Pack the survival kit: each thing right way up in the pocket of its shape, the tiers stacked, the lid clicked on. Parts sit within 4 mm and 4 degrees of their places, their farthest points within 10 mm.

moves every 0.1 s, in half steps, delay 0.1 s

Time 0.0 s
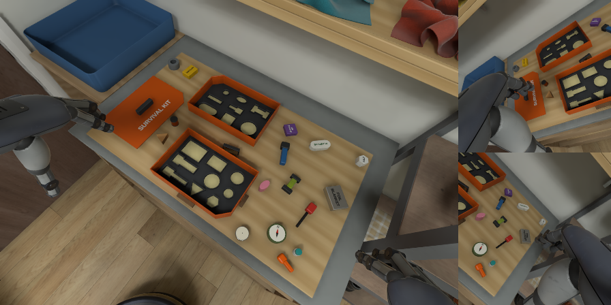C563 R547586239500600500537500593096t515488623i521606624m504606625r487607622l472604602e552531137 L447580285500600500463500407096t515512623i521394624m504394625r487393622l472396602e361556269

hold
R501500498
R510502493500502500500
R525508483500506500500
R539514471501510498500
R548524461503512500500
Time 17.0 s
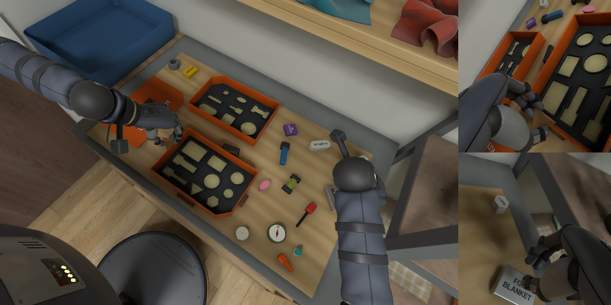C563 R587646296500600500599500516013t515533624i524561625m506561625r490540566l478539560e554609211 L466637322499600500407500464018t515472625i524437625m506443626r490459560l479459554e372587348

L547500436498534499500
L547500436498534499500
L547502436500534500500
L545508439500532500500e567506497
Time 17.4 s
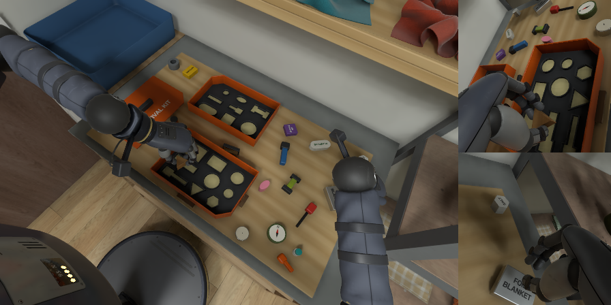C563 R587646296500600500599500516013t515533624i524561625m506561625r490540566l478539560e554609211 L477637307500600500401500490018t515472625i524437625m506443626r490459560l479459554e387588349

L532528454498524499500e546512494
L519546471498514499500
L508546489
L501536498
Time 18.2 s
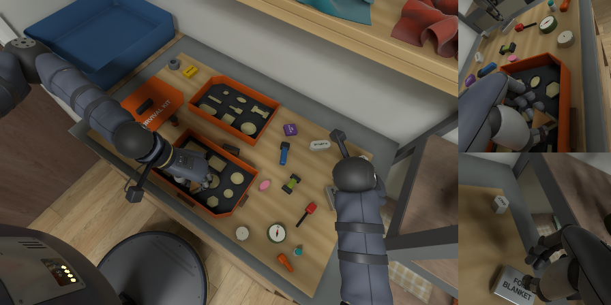C563 R587646296500600500599500516013t515533624i524561625m506561625r490540566l478539560e555609211 L483648298500600500400500505018t515472625i524437625m506443626r490459560l479459554e394594347

Rt500494501i499498500m499498500
Rt499493501
Rt498491501m499499500
Rt498491501
Rt498491501i499500500m499500500
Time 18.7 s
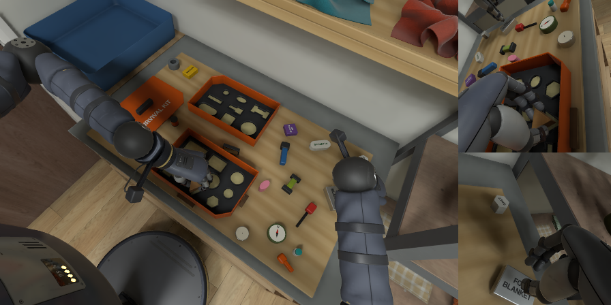C563 R587646296500600500599500516019t514525625i523559625m505560625r490540566l478539560e554609211 L483648298500600500400500505018t515472625i524437625m506443626r490459560l479459554e393594347

Rt498491500
Rt498491500
Rt498491500i499500500m499500500
Rt499493500
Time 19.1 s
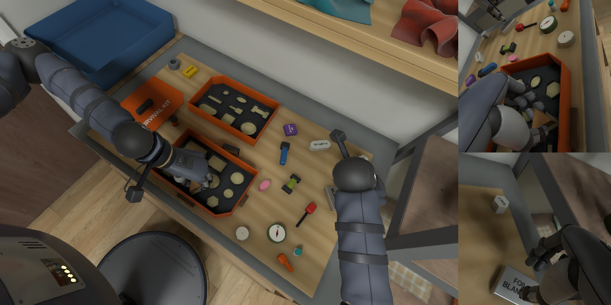C563 R587646296500600500599500516030t512514626i522559625m504560625r490540566l478539560e554609211 L483648298500600500400500505018t515472625i524437625m506443626r490459560l479459554e393594347

Rt499493500
Rt499494500
Rt499494500
Rt499494499
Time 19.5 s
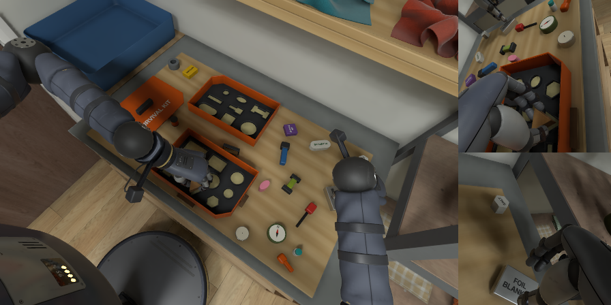C563 R587646296500600500599500516039t510505626i521559625m504560625r490540566l478539560e554609211 L483648298500600500400500505018t515472625i524437625m506443626r490459560l479459554e393594347

R500502500t499493499 L502506501496498502500
R500504500t499493499 L502514501493496502500
R500504500 L500516500494496501500
R500504500t499493498 L498514499
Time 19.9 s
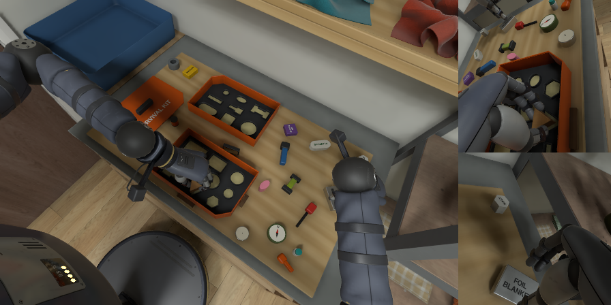C563 R587647296500600500599500516047t509497625i521559625m504560625r490540566l478539560e554609211 L483650298499600497400499503018t515472625i524437625m506443626r490459560l479459554e393596347

Re502494497 L500512500
R500504500 L500508500
L500504500
R500504500t500501500
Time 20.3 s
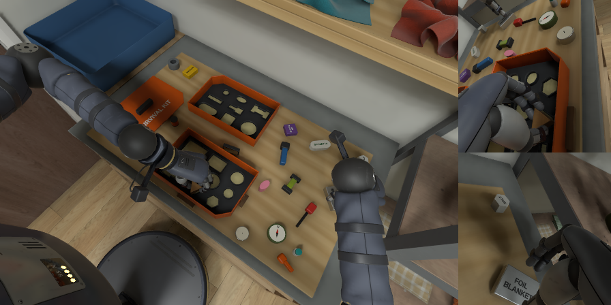C563 R587648296500600500599500516053t508491623i521559625m504560625r490540566l478539560e555609211 L483652298499600497400499503018t515472625i524437625m506443626r490459560l479459554e393597347

R500504500t500501500
R500504500
R498504499t500501500
R498504499
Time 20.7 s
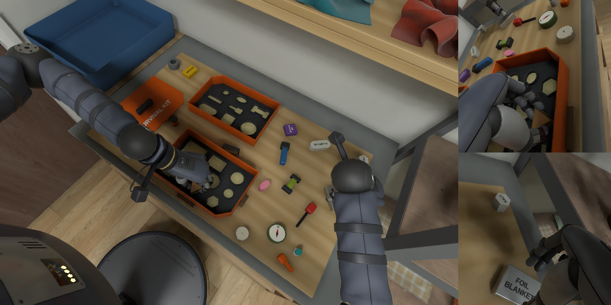C563 R587649296500600500599500516052t508492623i521559625m504560625r490540566l478539560e554609211 L483652298499600497400499503018t515472625i524437625m506443626r490459560l479459554e393597347

R500504500t500501501
R500504500
R500512500
R500518500t500498499
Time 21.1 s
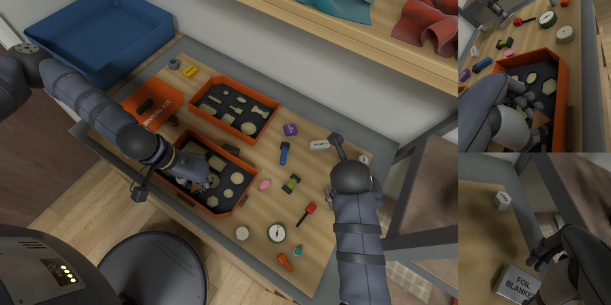C563 R587650296500600500599500516051t508493624i521559625m504560625r490540566l478539560e554610211 L483652298499600497400499503018t515472625i524437625m506443626r490459560l479459554e393597347

R500518500
R500514500
Rt500501500
Rt500501501
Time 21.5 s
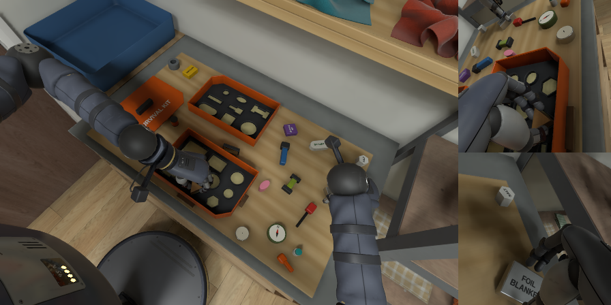C563 R587654296500600500599500516053t508491623i521559625m504560625r490540566l478539560e554611211 L483652298499600497400499503018t515472625i524437625m506443626r490459560l479459554e393597347

hold
Rt500501501
Rt500499500
hold
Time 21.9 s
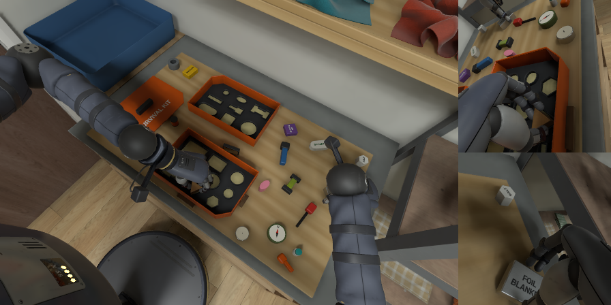C563 R587654296500600500599500516052t508492624i521559625m504560625r490540566l478539560e554611211 L483652298499600497400499503018t515472625i524437625m506443626r490459560l479459554e393597347

R500500500t507504501i503496500m503496500 Lt500497500i500501500m500502500
R500502500 L500502500t500501500i500501500m500501500
Rt505504501i502495500m502495500 Lt500501500i500498500m500498500
R500502500t502504500i500495500m500495500 Lt500503500i500497500m500497500
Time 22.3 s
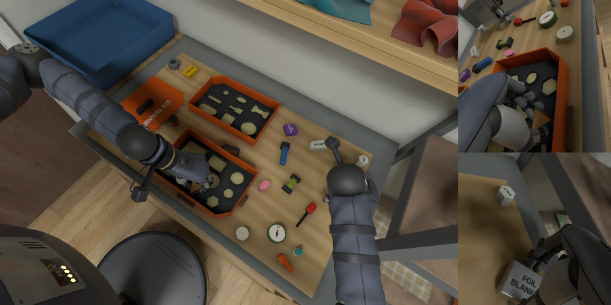C563 R587654296500600500599500516045t514496625i524556625m506556625r490540566l478539560e554611211 L483652298499600497400499503019t515474625i524437625m506443626r490459560l479459554e393597347

R500502500i500495500m500495500 Lt500503500i500495500m500495500
Rt501501500i499499499m500499499 Lt500507500i500491500m500487500r500500502l500500501
R500500500t500505501i499498498m500498498r500500498l501501498 Lt500504499i500494500m500484499r500501503l500501503
R500496500t500507502i499499499m500499499r500500497 L500498500i500497500m500489499r500501505l500502503
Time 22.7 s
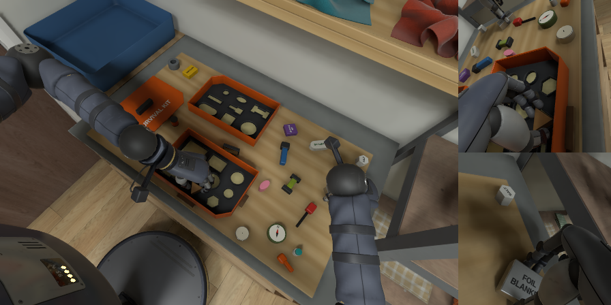C563 R587654296500600500599500516043t515495624i524553626m507553625r490540566l478539560e554611211 L483652298499600497400499503032t515478625i524430625m506434626r490459561l479460554e393597347

R497482500500498500500t500508501i500497499m500498499l501500497 L500494500t500499500m500495500r500501503l501502503
R496462499500496500500r500500497l500500498 L500488500m500501500r500500502l501501502
R489452502500488500500t500506501m499497499r500500497l500500498 L498474499r500500502
R475452507500474500500r500500497l500500498 L498454499l500500501
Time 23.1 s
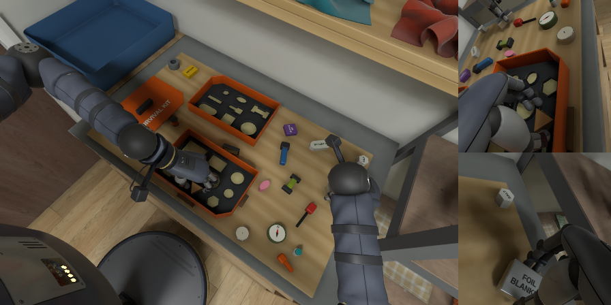C563 R587649296500600500598500519042t515497625i524554625m507554625r490540563l479539556e555609210 L483650298499600497400499503036t515478625i524428625m506427625r490460565l479462558e393596347

R467460508500466500500 L498440509500498500500
R464470508500464500500r500501498l500501498 L498430523500494500500l500499501e492450511
R463478510500464500500 L493440547500488500500
R466484510500464500500 L489466579502482501500
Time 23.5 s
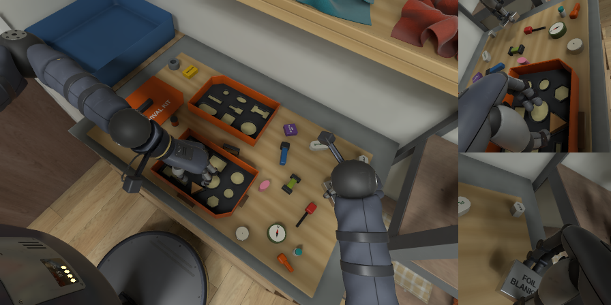C563 R579641297500600500590500543042t515497625i524554625m506553625r491540560l479540554e556606206 L483637302500600497400500500035t515478625i524428625m506428625r490460566l479461559e390587349

R463488510500462500500 L486490599500476500500
R463490510502462501500e504486481 L485498605501474498500
R464492508500464503500 L483500604503474500500
R464494508500464500500 L487500602502474501500
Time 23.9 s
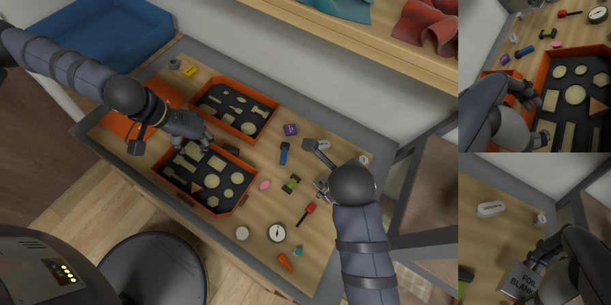C563 R571638300500600500574500567042t515497625i524554625m506553625r491541559l479541554e557604203 L480634323500600498402500482035t515478625i524428625m506428625r490460566l479461559e379585350

R464496508500462500500 L487500602500474500500
R464498508499462502500 L486500604500474500500e474490498
R464498508500464500500 L486500604502476501500
R466498510502464501500t499506500r499501499 L486500604503476500500
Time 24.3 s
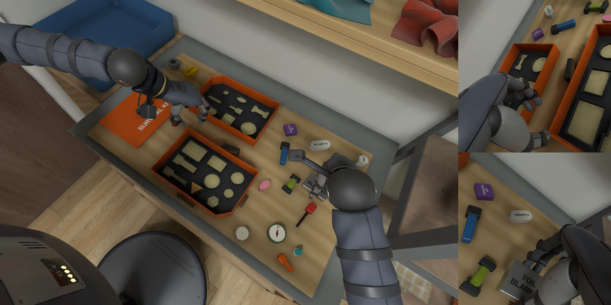C563 R563637302500600500552500585042t515497625i524554625m506553625r491541559l479541554e557603201 L477634347500600498407499462035t515478625i524428625m506428625r490460566l479461559e373583349

R466498510502464501500 L487500602503474500500
R464498508500464500500 L487498602503474500500
R464500508500464500500 L487498602502474501500
R463500510500462500500 L484500603502474501500e509496502
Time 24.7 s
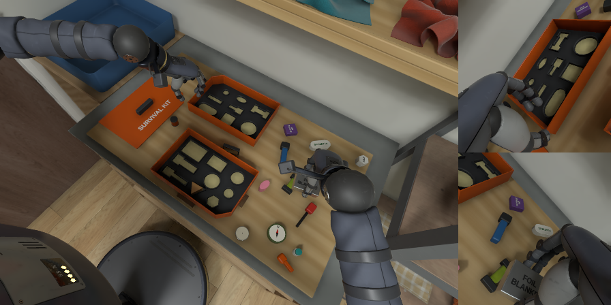C563 R555637303500600500527500596042t514497624i524553625m506553626r490542559l478541553e557603201 L474634370500600499416500445035t515478625i524428625m506428625r490460566l479461559e373583349

R463500510499462502500 L486500604503474500500e513492502
R464498508499464502500 L486500604503474500500
R464498508500464500500 L486502599502476501500
R466500510502464501500 L489508596502476501500
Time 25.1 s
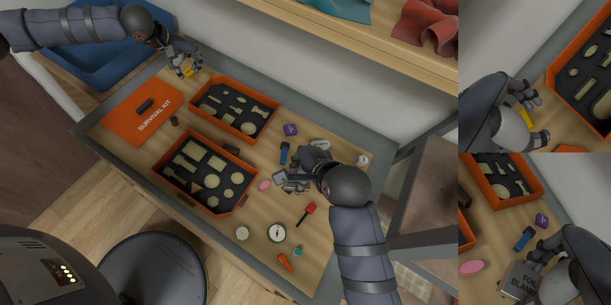C563 R547637305500600500498500600042t514497624i524553625m506553626r490542559l478541553e557603204 L470634393500600499429500430035t515478625i524428625m506428625r490460566l479461559e377582350

R466500510502464501500 L490524584503478500500
R464500508500464500500 L491542566503484500500
R464500508500462500500t501506501i499497499 L495550541500490500500
R464500508500462500500 L498546516
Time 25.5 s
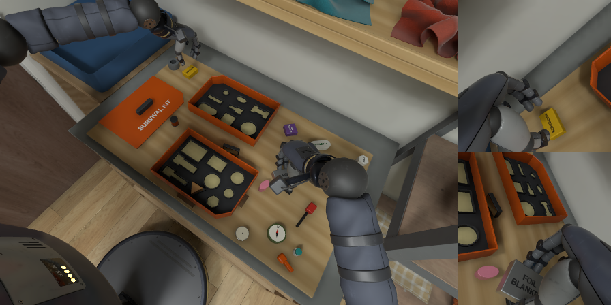C563 R539637307500600500470500595042t514497624i524553625m506553626r490542559l478541553e556605208 L468641410500600500440499420035t515478625i524428625m506428625r490460566l479461559e385586349

R463498510500464500500 L500530503
R464498508499464502500 L498512499503500500500
R464500508499464502500
R464500508500464500500
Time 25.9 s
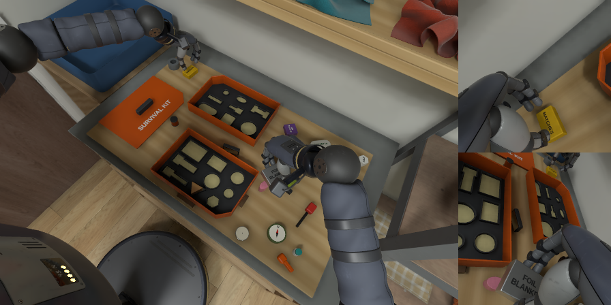C563 R531637310500600500444500583042t514497624i524553625m506553625r490542559l478541553e555606215 L468646411500600500440500420035t515478625i524428625m506428625r490460566l479461559e385588349

R464498508500464500500
R464500508500464500500
R463500510500462500500
R463498510500462500500
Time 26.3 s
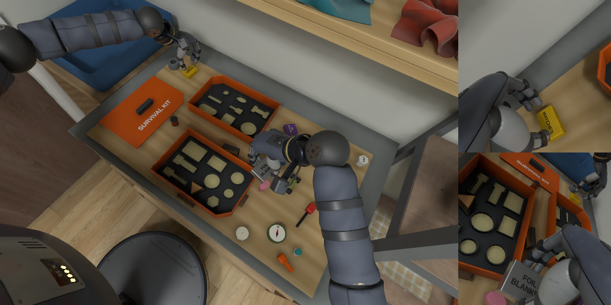C563 R523637311500600500423500564042t514497624i524553625m506553625r490542559l478541553e553607224 L468646411500600500440500420035t515478625i524428625m506428625r490460566l479461559e385588349

R464498508500464500500
R464500508500464500500
R464500508500464500500e489494542
R464500508500464500500
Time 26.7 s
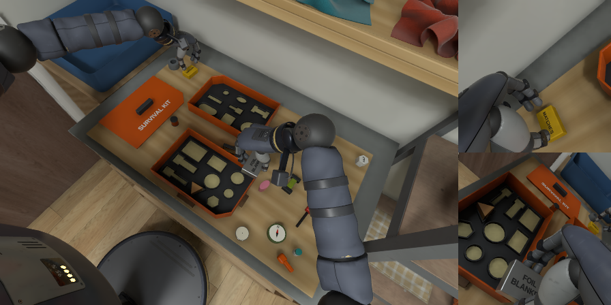C563 R515637314500600500408500540042t514497624i524553625m506553625r490542559l478541553e551607233 L468646411500600500440500420035t515478625i524428625m506428625r490460566l479461559e385588349

R466498510500464500500
R463500510500464500500
R463500510500464500500
R464500508500462500500
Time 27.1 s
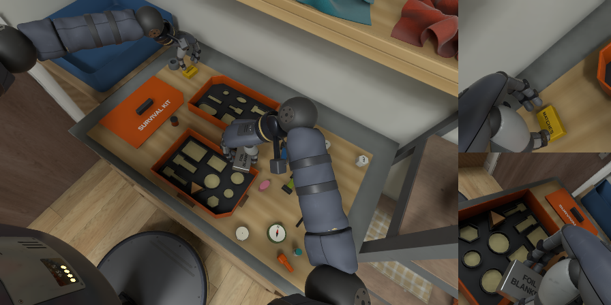C563 R507637316500600500401500513042t514497624i524553625m506553625r490542559l478541553e546607243 L468646411500600500440500420035t515478625i524428625m506428625r490460566l479461559e385588349

R464498508500462500500
R464498508500464500500
R464500508500464500500
R464500508500464500500
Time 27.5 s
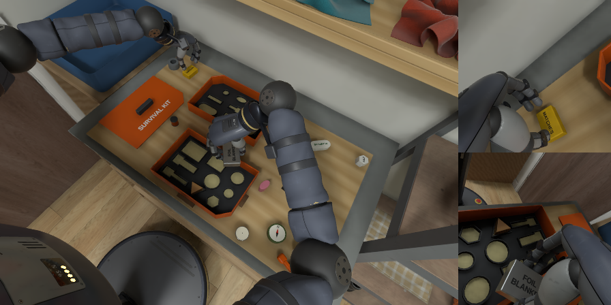C563 R499637318500600500401500484042t514497624i524553625m506553625r490542559l478541553e541606253 L468646411500600500440500420035t515478625i524428625m506428625r490460566l479461559e385588349

R464502508500464500500
R464502508500464500500e471484543
R463500510500464500500e476468542
R463500510501464498500e479458542
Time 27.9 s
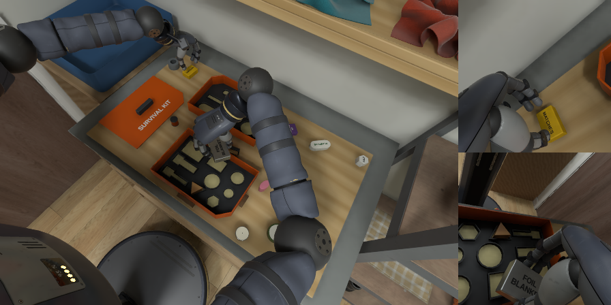C563 R491637320499600500410499457042t514497624i524553625m506553625r490542559l478541553e534602262 L468646411500600500440500420035t515478625i524428625m506428625r490460566l479461559e385588349

R472500507501472498500e485464531
R489500502500488500500 Le503494502
hold
hold
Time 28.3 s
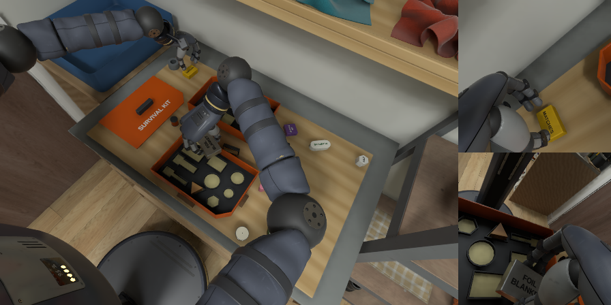C563 R486638321500600500418500443042t514497624i524553625m506553626r490542559l478541553e532597266 L468646411500600500440500420035t515478625i524428625m506428625r490460566l479461559e385588349

R500500500500500500500
hold
hold
R485500504500484500500e487484518
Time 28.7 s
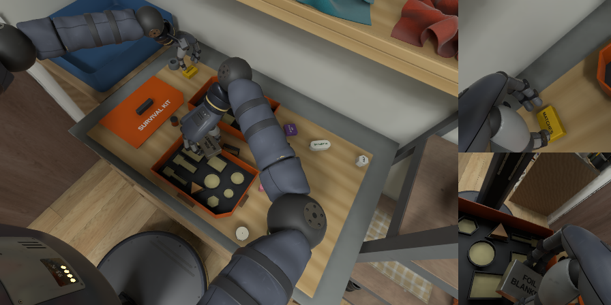C563 R486638321500600500418500443042t514497624i524553625m506553625r490542559l478541553e532597266 L468646411500600500440500420035t515478625i524428625m506428625r490460566l479461559e385588349

R470502507500468500500e472466534
R463504510500464500500e464464538
R463508510500464500500e460468538
R470520507500468500500e461478533
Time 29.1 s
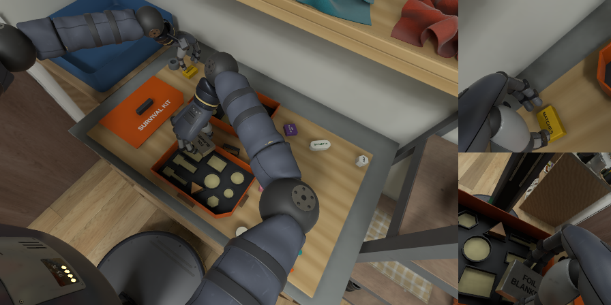C563 R480639323500600500433500426042t514497624i524553625m506553625r490542559l478541553e525590274 L468646411500600500440500420035t515478625i524428625m506428625r490460566l479461559e385588349

R476532505500474500500e465500521
R487536501500486500500e477512511
R496536499
R500522500
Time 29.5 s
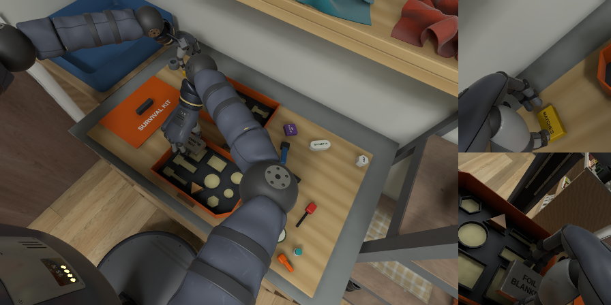C563 R476646323500600500445500416042t514497624i524553625m506553625r490542559l478541553e519591277 L468646411500600500440500420035t515478625i524428625m506428625r490460566l479461559e385588349

hold
hold
R501510498502496497500 L501514498t500504499i499496500m500496500
R501518498505494494500 L501528498t500511499i499488500m500489500
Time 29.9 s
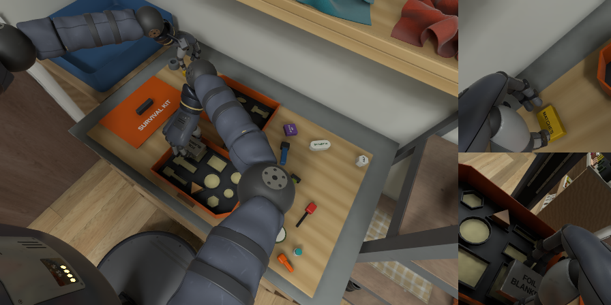C563 R476648323500600500446500416042t514497624i524553625m506553625r490542559l478541553e519592277 L468647411500600500440500420036t515478625i524428625m506428625r490460566l479461559e385588349

R498518499 L500532500t500511500
R498514499 L500528500i500493500
R501512498 L500516500
R501508498
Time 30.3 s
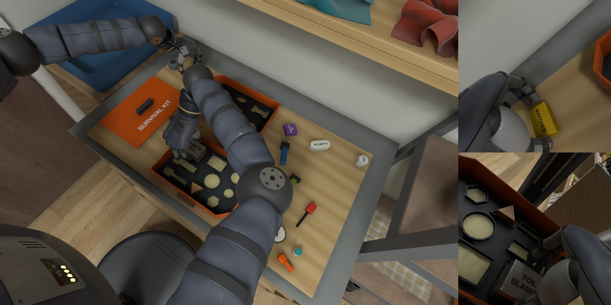C563 R476652323503600502448503415042t514497624i524553625m506553625r490542559l478541553e518594277 L468653411500600500440500420057t515489624i523417625m506417625r490460566l479461559e386591349

R500504500
L501500498
hold
hold
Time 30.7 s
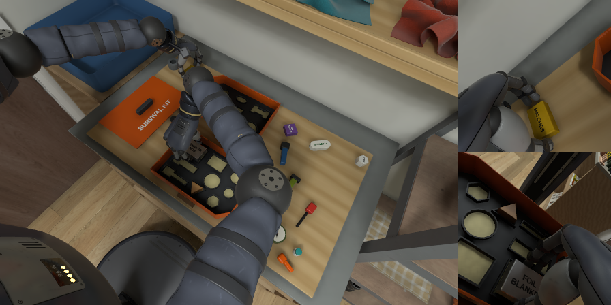C563 R476653323503600502448503415042t514497624i524553625m506553625r490542559l478541553e518594277 L468653411500600500440500420058t515490625i523417625m506417625r490460566l479461559e386591349

Rt500505501 Lt500494500i500504500m500504500
R500500500t500502501i500499500m500499500 L500502500t500493500i500505500m500505500
Rt500499500i500501500m500501500 Li500505500
R500498500t500498500i500503500m500503500 L500502500t500495500i500505500m500505500
R500492500t500497500i500504500m500504500 Lt500501500i500501500m500504500
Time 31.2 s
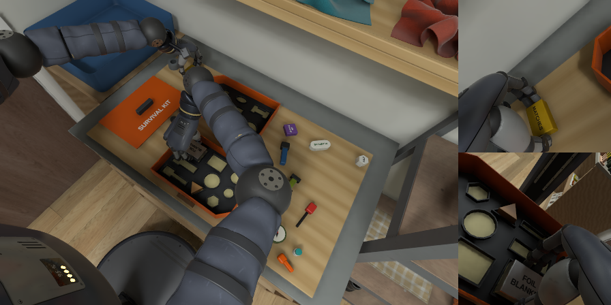C563 R476653323503600502448503415044t514495624i524554625m506554626r490542559l478541553e518594277 L468654411500600500440500420048t515484625i524421625m506421625r490460566l479461559e386591349

R501482498t500496500i500505500m500505500 Lt500499500m501500500
R501464498t501494499i500517500m500520500r500499503l500499502 Lt500495499i500502500m500501500r500500499l500500499
R501448498t501494498i501533500m500532500r500499505l500499504 Lt501491499i500503500r500500497l500500497
R505432494500504500500t501493498i500536500m500537500e520464497 L498498499i500504500m500503500l501500497
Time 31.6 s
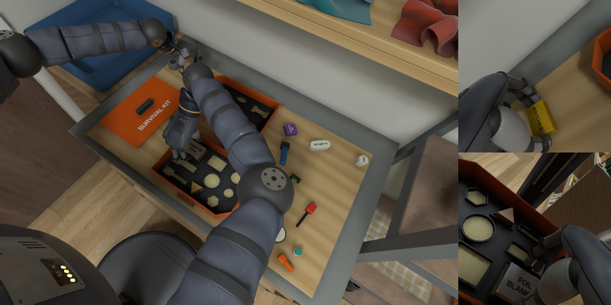C563 R476647323503600502448503415059t514492624i524566625m506567626r490541560l478540554e520591277 L468654411500600500440500420047t515484624i524422625m506422625r490460566l479461559e386591349

R513426482500508500500t501496499m500524500r500500504l501499504e537448487 L500490500i500505499m500504499r500500497
R532450457500520500500t500499500i499512499m500512499l501500502e568454461 L501474498r500500497l501499498
R550480432499530502500t500501500r500500502 L502456494500502500500l500500498
R558496421498534503500l500500501 L507436480500508500500r500500497l500500498e484466505
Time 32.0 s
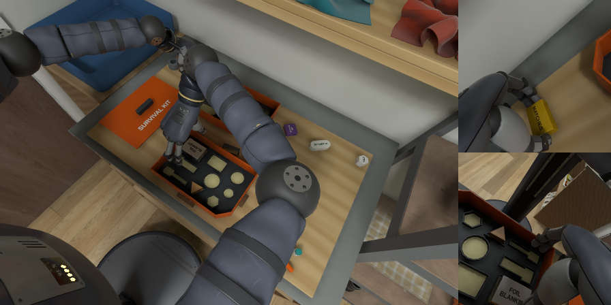C563 R481634317503600502439504421096t515486623i524597625m506597626r490541565l479539559e534583269 L468650410500600500440500420046t515484624i524423625m506422625r490460562l479460556e385589349

R558500421498536503500 L513426462500518500500r500500497l500500498
R555500422499536502500 L517440443500528500500
R554500423499536502500 L519462430499532502500
R554500423499536502500t500502501 L523480425499534502500r500499499l500499499
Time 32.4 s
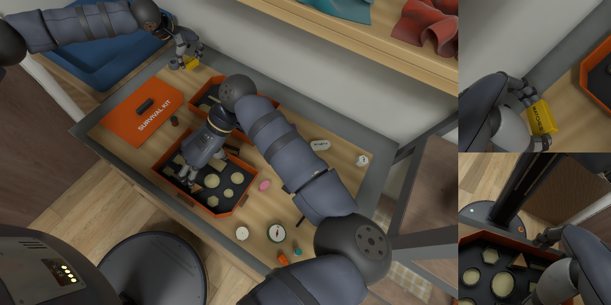C563 R493634299502600501420502441095t515488623i524598625m506598625r490541566l478539560e551585247 L471637401500600500428500430046t515484624i524423625m506422625r490460559l479460553e380584350

R557500423499536502500t500504501 L524490423500536500500
R557500423499536502500t500506502 L524498423498536499500
R554502423499534502500t500506501 L523500425498536499500i499504500r499499499
R553504425500534503500 L523500425500536500500e500500500
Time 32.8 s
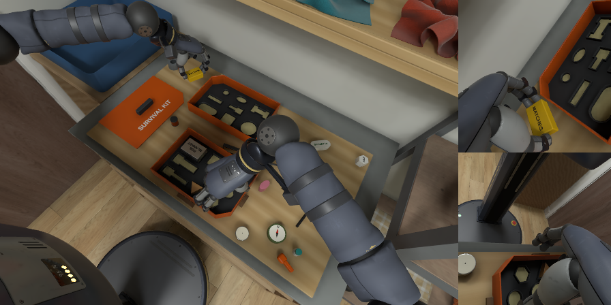C563 R506634282501600500406501465091t515492624i524598625m506598625r490541566l478539560e560585220 L476635384500600500412500452046t515484624i524423625m506422625r490459558l478459552e378584349

R551512431500532503500 L523500425500536500500e504498501
R536532452499522502500 L524500423497536500500e507502500
R517552477498510499500 L524502423497536500500e510504500
R506552495 L523502428500536500500
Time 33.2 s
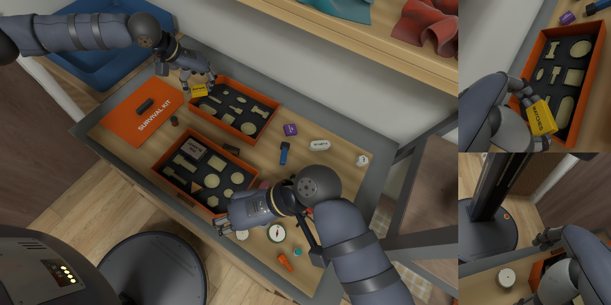C563 R515639269500600500401500485088t515495624i524598625m506598625r490541566l478539560e561585202 L482635367500600500402500479046t515484624i523423625m506422625r490459558l478459552e380584350

R500540500500500500500 L523502428500536500500
R498522499 L524500423498534499500
L523498422500534500500
L523498425500536500500
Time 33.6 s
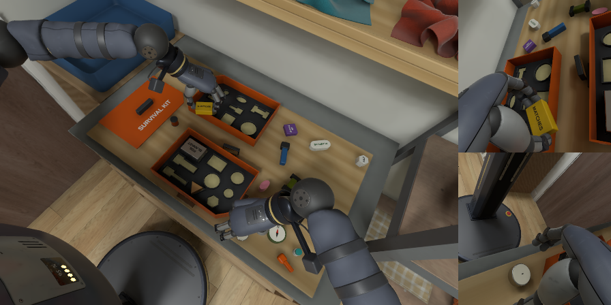C563 R515647269500600500401500485088t515495624i524598625m506598625r490541566l478539560e561587202 L487635350500600500400500506046t515484624i523423625m506422625r490459558l478459552e384586350

L523500425497536500500
L523502425499536502500
L524504423500536500500e540502497
L524506423498536499500
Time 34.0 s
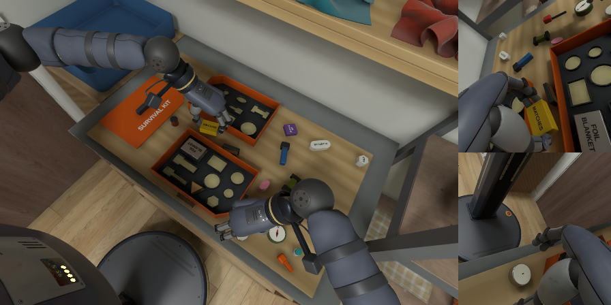C563 R515646269500600500401500485088t515495624i524598625m506598625r490541566l478539560e561587202 L492635333500600500406499533046t515484624i523423625m506422625r490459558l478459552e393588349

L523514428500534500500
L516534447500524500500
L510550470500514500500
L502550487
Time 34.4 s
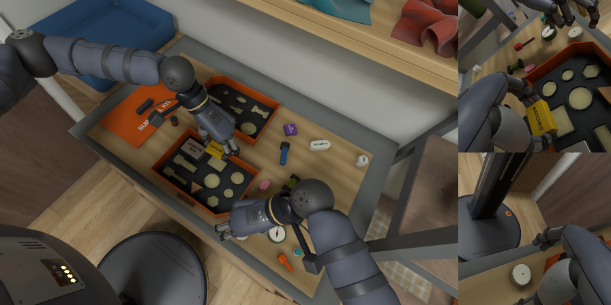C563 R515646269500600500401500485088t515495624i524598625m506598625r490541566l478539560e561587202 L497641320500600500415500553046t515484624i523423625m506422625r490459558l478459552e400592347

L501540496498502499500
L500522500
R500500500
hold
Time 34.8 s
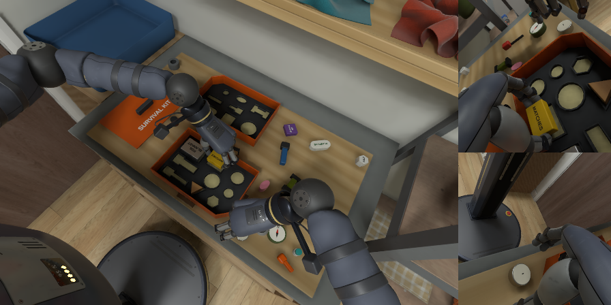C563 R515646269500600500401500485088t515495624i524598625m506598625r490541566l478539560e561587202 L497648318500600500416500555046t515484624i523423625m506422625r490459558l478459552e400596346

hold
R499516502t500509500i500491500m500491500 L497506500502498501500
R499530502t500512500i500487500m500488500 L497514500502498504500
R500532500t500512500i500487500m500488500 L500516500500498503500
R501526498t500511500i500487500m500488500 L500514500
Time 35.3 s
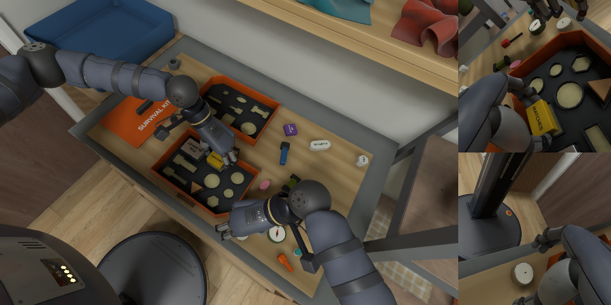C563 R515651269500600500401500485069t515504625i524588625m506589625r490541566l478539560e561589203 L497650319498600500416498554046t515484624i523423625m506422625r490459558l478459552e401596346

R500516500t500511500i500493500m500489500 L500512500
Rt500509500i500495500m500495500 L500508500
Rt500503500i500496500m500496500
Rt500503500
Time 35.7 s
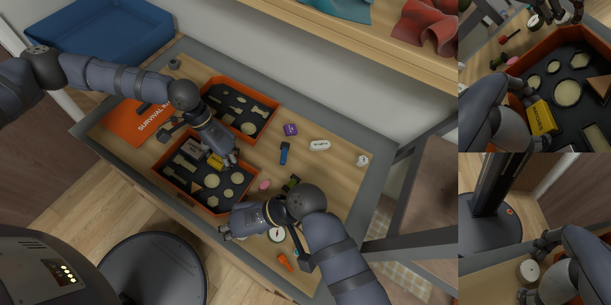C563 R515654269500600500401500485048t515516625i524579625m506578625r490541566l478539560e561590203 L497652319498600500415499553046t515484624i523423625m506422625r490459558l478459552e401597346

Rt500501500i500499500m500497500
Rt500506499i500497500m500496499r500500497l501500498 L498500499
Rt500502500i500499500m500499500r500499500l501500500 Lt500494500i500503500m500503500r500499500
Rt500502500i500497500m500497500r500500501 L500502500t500498500i500501500m500501500
R500502500t500503500i500495500m500496500l500500501 Lt500501500i500499500m500499500r500501500
